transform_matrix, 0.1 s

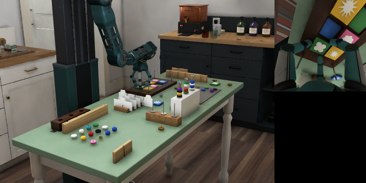R 45 367 38, 1 0 -100, 100 9 1, 61, tips 0 -37 151, 34 20 152, -35 20 152. Base. Camera 1330 -1225 644, -61 74 -30, 77 63 -2
matrix: -0.090 0.996 0.012 0.045 0.996 0.090 -0.003 0.367 -0.004 0.012 -1.000 0.038; gripper: 0.061; thumb: 0.000 -0.037 0.151; index: 0.034 0.020 0.152; middle: -0.035 0.020 0.152
base: 0.000 0.000 0.000

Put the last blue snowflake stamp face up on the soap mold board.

matrix: -0.090 0.993 0.082 0.047 0.996 0.090 0.006 0.367 -0.001 0.082 -0.997 0.042; gripper: 0.062; thumb: 0.000 -0.040 0.152; index: 0.035 0.020 0.153; middle: -0.034 0.020 0.153
